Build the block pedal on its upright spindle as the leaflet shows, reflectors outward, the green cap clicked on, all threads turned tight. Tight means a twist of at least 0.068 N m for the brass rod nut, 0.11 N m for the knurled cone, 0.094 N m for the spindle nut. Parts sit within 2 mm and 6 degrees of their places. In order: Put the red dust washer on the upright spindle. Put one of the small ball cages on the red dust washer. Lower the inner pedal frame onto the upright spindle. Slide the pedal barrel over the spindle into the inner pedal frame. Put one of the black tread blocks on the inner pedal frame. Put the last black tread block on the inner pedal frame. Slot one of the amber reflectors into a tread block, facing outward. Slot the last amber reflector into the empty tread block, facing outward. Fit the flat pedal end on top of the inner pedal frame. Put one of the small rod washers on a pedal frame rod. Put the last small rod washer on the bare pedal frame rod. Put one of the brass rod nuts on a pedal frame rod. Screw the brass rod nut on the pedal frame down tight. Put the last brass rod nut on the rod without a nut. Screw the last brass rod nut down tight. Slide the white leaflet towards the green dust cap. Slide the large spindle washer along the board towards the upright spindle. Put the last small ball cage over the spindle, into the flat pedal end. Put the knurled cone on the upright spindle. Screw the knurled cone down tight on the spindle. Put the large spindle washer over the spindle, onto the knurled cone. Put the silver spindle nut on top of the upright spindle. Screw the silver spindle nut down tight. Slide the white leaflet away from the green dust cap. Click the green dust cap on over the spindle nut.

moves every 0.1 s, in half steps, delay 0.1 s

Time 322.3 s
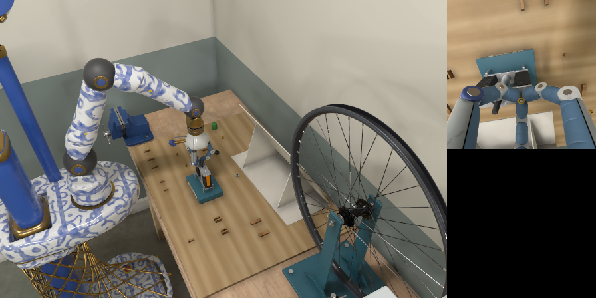C542 R464756520500600500532500595006t500489632i510505632m490506632e401647498

R501500498498606499500
R500500500498598499500
R500500500500562500500
hold
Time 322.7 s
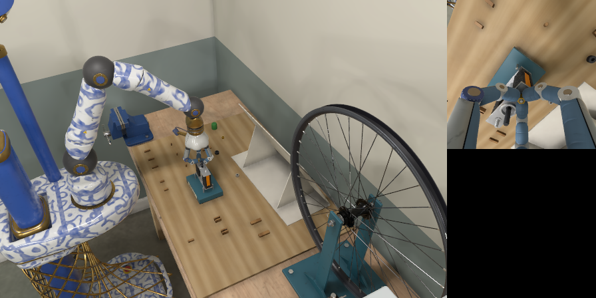C542 R463756520500600500591500542006t500489632i510505632m490506632e400647501

Rt500504497i494498496m504496496
R500502500500500500500t500505497i493497495m505495496
hold
hold
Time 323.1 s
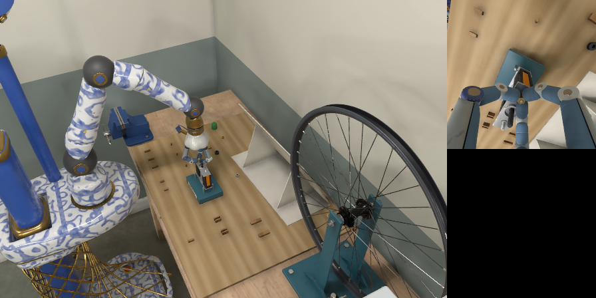C542 R464756520500600500592500538006t500489632i510505632m491507632e400647501

R500500500500496500500t500504497i495498496m504496497
R500500500500488500500t500501499i498499499m501499499
R500502500500454500500t500499500i501500500m500501500
R500500500502416501500t500498500i501501500m499501500
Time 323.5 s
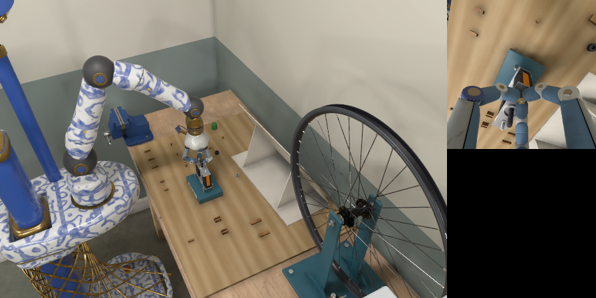C542 R464756520500600500589500545007t500489632i510505632m490506632e400647501

R501500498502398501500t500498500i502501500m498501500
R501500498500394500500t500498500i502501500m498502500
R500500500500394500500t500498500i502501500
R500500500500400500500i502500500
